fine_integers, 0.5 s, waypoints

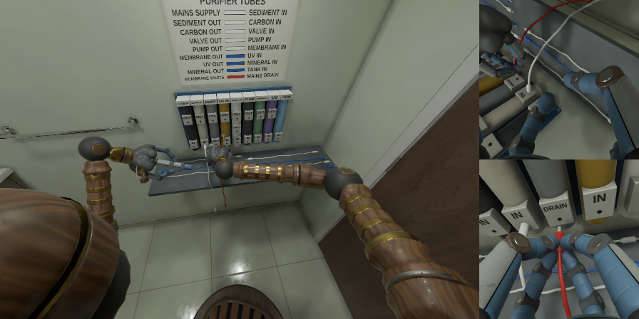R 738 327 994, 78 47 -41, -7 -60 -80, 7, tips 0 -13 179, 14 1 179, 0 14 179, -13 0 179. L 531 461 1044, 54 -43 -72, -82 -6 -58, 25, tips 0 22 179, 145 0 158, 0 -22 179, -145 0 159. Base. Head 15 44. Camera 115 25 1587, 69 19 -70, 26 -97 0
73772,32653,99423,-20623,5614,-9517,745,0,-1298,17859,1422,110,17936,-4,1407,17916,-1314,11,17880,53058,46148,104379,-19051,20697,-11154,2454,0,2191,17856,14548,0,15752,-11,-2223,17857,-14456,0,15896,0,0,0,2630,7663

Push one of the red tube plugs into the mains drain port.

73965,32705,99223,-20618,5623,-9479,0,0,102,17059,-878,10,16536,-4,-793,16616,786,11,16580,52553,47255,103979,-20357,21048,-9041,2440,0,2196,17856,14506,0,15803,-11,-2232,17854,-14541,-1,15835,2,31,-1,2612,7668
